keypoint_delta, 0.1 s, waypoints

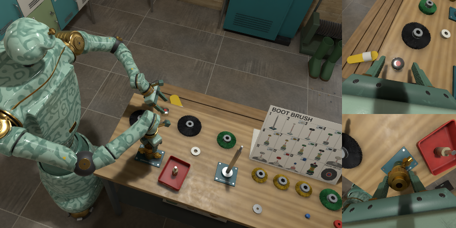R -29 1107 600, 1 100 2, 68 1 -73, 52. L 31 1144 864, 64 76 -10, -16 1 -99, 72. Base. Camera 1994, 5 82 58, 100 -6 0

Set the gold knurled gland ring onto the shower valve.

R498514501510500491497498506 L500500499500500501500500501 B500500500
